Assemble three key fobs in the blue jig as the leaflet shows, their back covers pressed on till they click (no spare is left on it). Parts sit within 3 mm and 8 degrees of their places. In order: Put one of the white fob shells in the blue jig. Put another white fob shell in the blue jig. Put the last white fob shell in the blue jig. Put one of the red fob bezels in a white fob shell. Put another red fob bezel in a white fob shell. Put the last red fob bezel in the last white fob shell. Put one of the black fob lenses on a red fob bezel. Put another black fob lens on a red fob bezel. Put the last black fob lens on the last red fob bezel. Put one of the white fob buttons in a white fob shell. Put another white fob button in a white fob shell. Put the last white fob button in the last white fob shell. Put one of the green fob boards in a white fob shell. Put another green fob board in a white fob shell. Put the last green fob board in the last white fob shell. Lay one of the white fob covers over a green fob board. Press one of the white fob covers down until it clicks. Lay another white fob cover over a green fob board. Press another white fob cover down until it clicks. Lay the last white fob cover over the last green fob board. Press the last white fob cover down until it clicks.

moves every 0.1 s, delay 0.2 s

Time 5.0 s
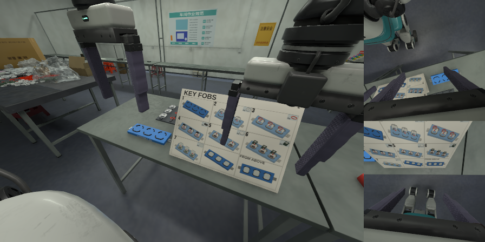C534 R541552294500600500585500447128e592497240 L465536320500600500415500552128e401489288

hold
B500500503
B500500510
B500500520
L499500500 B500500531
R499500500 B500500541
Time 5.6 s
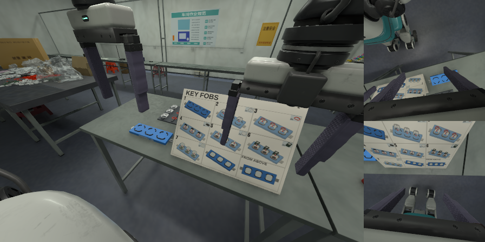C534 R541552294500600500585500447128e592497239 L465536320500600500415500552128e401489288

B500500549
B500500556
B500500563
L499500500 B500500568
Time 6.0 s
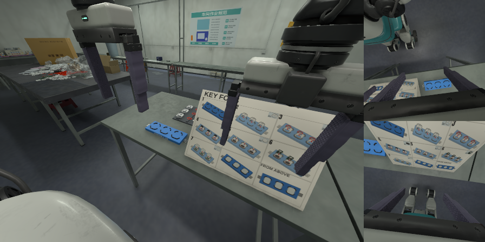C534 R541552294500600500585500447128e593497238 L465536320500600500415500552128e402489290

R499500501 B500500573
B500500576
R500500500 B500500577
B500500577
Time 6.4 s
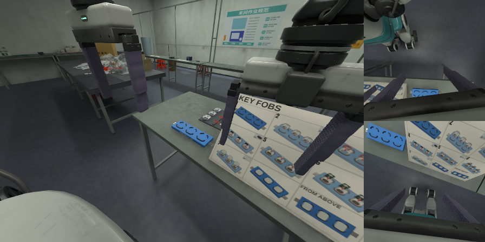C534 R540552294500600500585500447128e593497237 L465536320500600500415500552128e403490290

B500500576
B500500573
B500500569
B500500564
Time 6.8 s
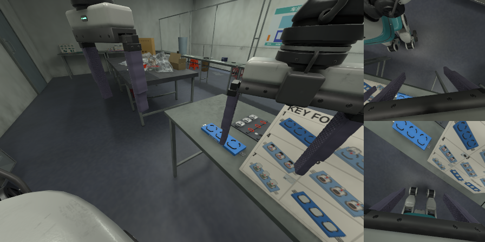C534 R541552294500600500585500447128e593497238 L465536320500600500415500552128e402490290

B500500558
B500500550
B500500542
L501500500 B500500533
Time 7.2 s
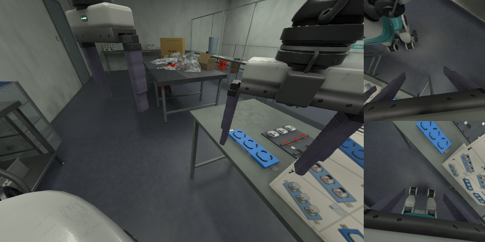C534 R541552294500600500585500447128e593497238 L465536320500600500415500552128e402490289

B500500523
R501500499 B500500513
L501500500 B502500504
R501500500 B511500500
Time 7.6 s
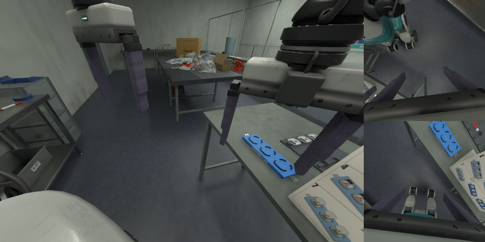C534 R541552294500600500585500447128e592497240 L465536320500600500415500552128e401490288

B525500499
B539500500
B550500500
B556500500
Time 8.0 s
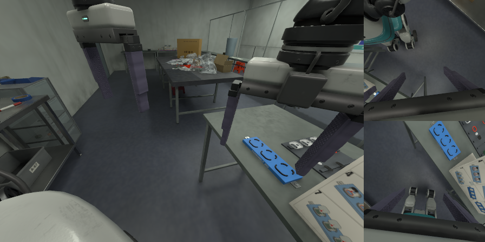C534 R541552294500600500585500447128e591497239 L465536321500600500415500552128e400489286

B558500500
B556500500
B550500500
B541500499
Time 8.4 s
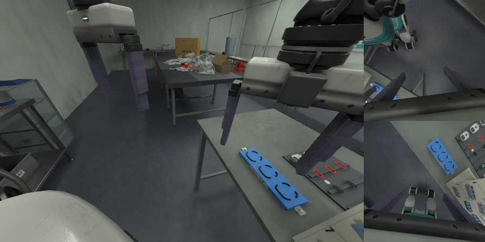C534 R541552294500600500585500447128e591497237 L465536321500600500415500552128e399489285

B528500499
B514500500
hold
L499499498
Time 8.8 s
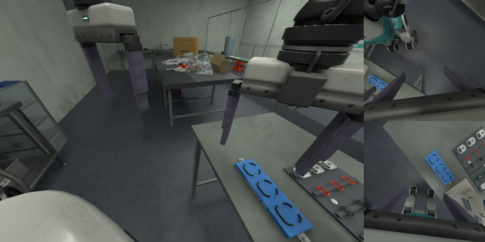C534 R541553294500600500585500447128e592497239 L465536320500600500415500552128e400489286

hold
hold
hold
hold
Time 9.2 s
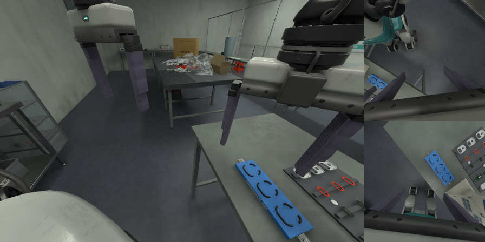C534 R541552294500600500585500447128e592497240 L465536320500600500415500552128e401489288

hold
L499500501500499500500
L498499502500497499500
L496499503499493497500
L494499504499490496500
L493498506499487496500
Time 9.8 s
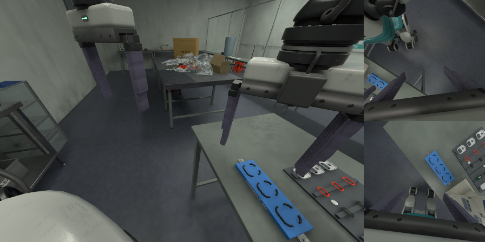C534 R541552294500600500585500447128e592497240 L465536321501600500414501550128e400490287

L491498507498484495500
L489499509497481494500
L487499510496478493500
L486500511495476492500
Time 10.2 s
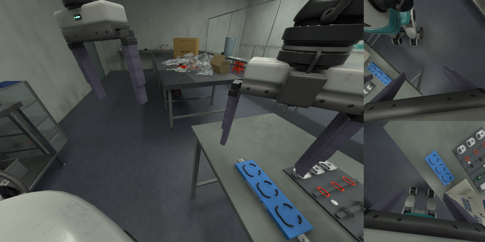C534 R541552294500600500585500447128e592497240 L461535323508600498406508532128e396493287

L486502511494474491500
L485503512492472491500
L485505513489470490500
L486508513487469490500
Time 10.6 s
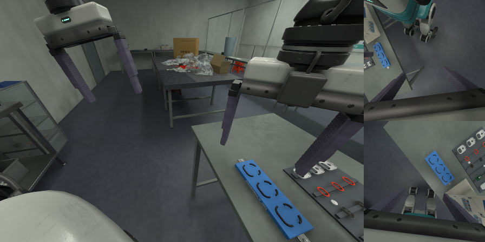C534 R541552294500600500585500447128e592497240 L455535328522597496403522495128e389501286

L488511513485470491500e488529505
L490512514482470491500e490532509
L493515514480469491500e492532509
L497518515477470492500e495533511
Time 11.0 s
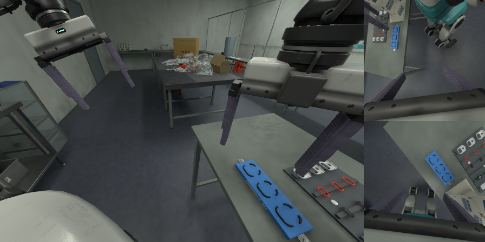C534 R541552294500600500585500447128e592497240 L449538334540591492421530447128e383513287

L503521516474471492500e499535516
L510524518471474492500e503536519
L518526518470477493500e508537525
L526526517469480496500e515536528
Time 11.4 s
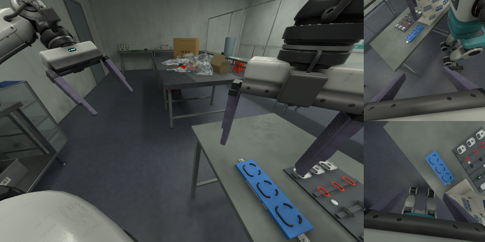C534 R541552294500600500585500447128e592497240 L448546341558580484459512410128e380528292

Re500499500 L534524515469483500500e521529530
L540522513469485503500e525522531
L547519511469486507500e531516534
L550518508471488511500e534511532
